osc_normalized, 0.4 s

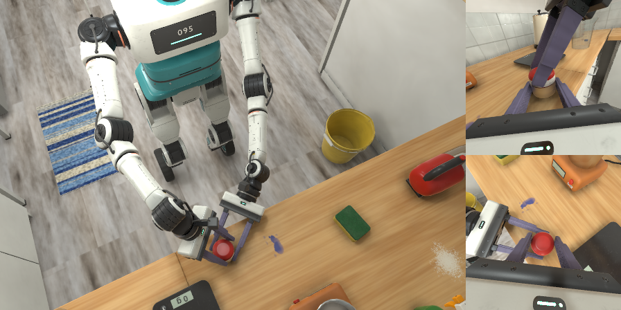R 732 -146 60, 35 39 -85, 74 -67 0, 61. L 726 -150 19, 62 -74 -27, -76 -65 0, 61. Camera 906 -221 1047, -40 20 -90, 44 90 1

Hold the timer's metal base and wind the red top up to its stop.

[0.008, -0.012, 0.000, 0.002, 0.002, -0.647, 0.20, 0.000, 0.000, 0.000, 0.000, 0.000, 0.000, 0.20]
